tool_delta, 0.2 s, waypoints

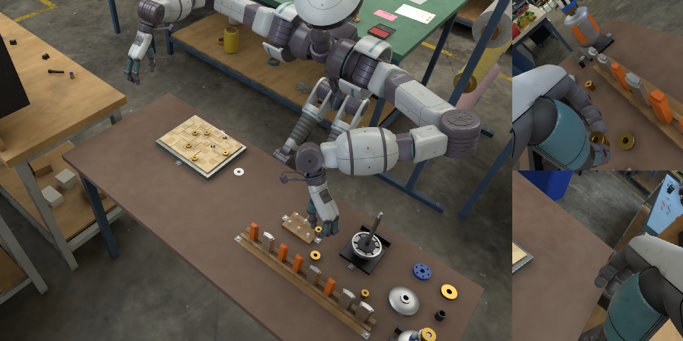R -407 1037 1479, 0 100 0, -50 0 -86, 79, tips 21 8 153, 30 108 155, 6 107 155. L 271 1119 784, 0 100 -1, -60 1 80, 15, tips 22 -40 153, 30 -76 155, 6 -75 155. Base. Camera 1243, 4 73 68, 100 -6 0

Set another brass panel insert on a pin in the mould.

R500500500500500500501t500500500i500500500m500500500 L495572490499499503485t500491498i500506498m500503499 B500500500
